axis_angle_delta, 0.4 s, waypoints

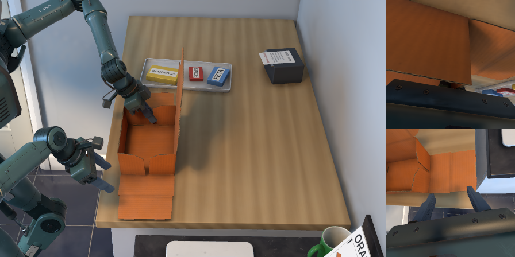R 434 -220 107, 58 21 -79, 21 -97 -11, 70. L 535 126 32, 54 -1 -84, -1 100 -2, 2. Base. Camera 627 -1321 1187, 2 77 -64, 100 0 3

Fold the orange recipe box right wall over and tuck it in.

right position: 0.2 -0.4 -5.2; rotation: 0.27 -0.63 -0.72 12.8
left position: -0.1 0.5 -0.9; rotation: -0.99 -0.11 0.03 9.8; gripper: 0.0
